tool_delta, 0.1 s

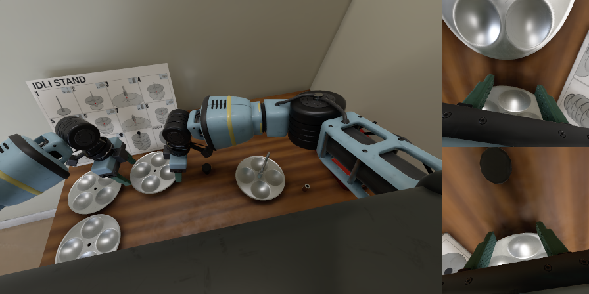R -144 527 298, -18 98 -2, 8 0 -100, 70. L -312 525 285, 18 98 2, -8 -1 100, 71. Base. Camera 564, 0 80 60, 100 0 0

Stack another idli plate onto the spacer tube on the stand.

R489501477501497501499 L485498480501497501499 B500500500
